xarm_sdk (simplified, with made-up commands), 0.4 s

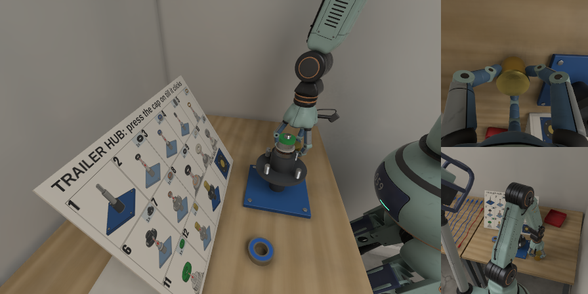R 298 -102 44, 1 0 -100, 47 88 0, 48, tips 0 -33 145, 24 15 145, -30 17 146. Base. Camera 412 484 418, 17 -81 -56, -98 -21 1
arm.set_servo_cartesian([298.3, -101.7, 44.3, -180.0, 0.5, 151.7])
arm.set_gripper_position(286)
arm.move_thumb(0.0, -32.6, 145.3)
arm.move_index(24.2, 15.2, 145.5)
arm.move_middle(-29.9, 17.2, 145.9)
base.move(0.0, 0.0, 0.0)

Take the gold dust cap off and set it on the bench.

arm.set_servo_cartesian([298.4, -101.7, 44.7, -180.0, 0.6, 151.7])
arm.set_gripper_position(364)
arm.move_thumb(0.0, -41.1, 145.7)
arm.move_index(32.7, 19.8, 146.0)
arm.move_middle(-36.9, 21.1, 146.2)
base.move(-0.1, 0.0, 0.0)
